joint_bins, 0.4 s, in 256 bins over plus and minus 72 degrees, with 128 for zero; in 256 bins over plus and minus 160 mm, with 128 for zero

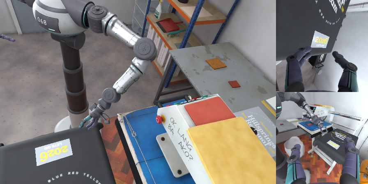R joints 130 69 27 126 16 -38 -43, 266 -104 1259, 7 98 -20, 98 -3 19, 83, tips 0 -50 96, 8 49 97, -8 49 97. L joints 77 83 60 106 -2 4 79, 341 307 1070, 69 -31 -66, 59 -28 75, 42, tips 0 27 96, 8 -26 97, -8 -26 97. Torso joints 573. Camera 659 555 1784, -64 -14 -76, -38 91 16

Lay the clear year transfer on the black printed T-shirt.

done
